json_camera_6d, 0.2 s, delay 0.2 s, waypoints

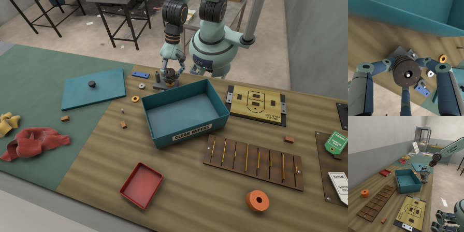R -23 -187 766, -11 75 66, -99 -9 -6, 49, tips 0 -34 146, 26 16 145, -30 16 146. Base. Camera 619, -6 -54 -84
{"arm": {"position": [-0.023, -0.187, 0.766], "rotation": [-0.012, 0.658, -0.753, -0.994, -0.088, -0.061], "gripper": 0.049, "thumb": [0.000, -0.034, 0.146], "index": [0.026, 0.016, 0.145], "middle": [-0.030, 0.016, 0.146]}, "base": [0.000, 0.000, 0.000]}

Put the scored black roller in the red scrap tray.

{"arm": {"position": [-0.025, -0.209, 0.733], "rotation": [-0.013, 0.657, -0.754, -0.994, -0.089, -0.060], "gripper": 0.034, "thumb": [0.000, -0.003, 0.132], "index": [-0.007, -0.004, 0.124], "middle": [0.009, -0.005, 0.122]}, "base": [0.000, 0.000, 0.000]}
